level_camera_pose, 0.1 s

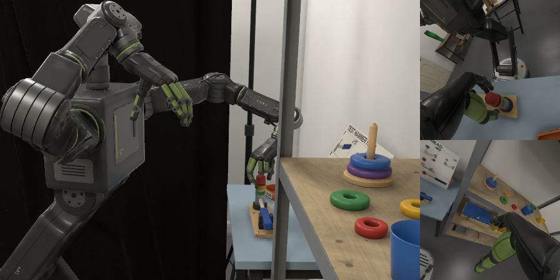R -102 212 1000, 0 100 0, 97 0 -23, 96, tips 15 -12 123, 21 106 124, 4 106 125, -13 107 122, -28 104 102. L 175 519 1507, 0 100 1, 85 -1 52, 46, tips 15 -16 125, 24 -77 126, 7 -77 126, -10 -40 66, -22 -39 59. Base. Camera 636, 0 25 97, 100 -1 0
R474553500500600500597500477096t500500500i500500500m500500500r500500500l500500500 L544630627500600501585499552046t500500500i500500500m500500500r500500500l500500500 B500500500

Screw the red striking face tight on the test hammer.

L544630627500600501553499585046i500499500
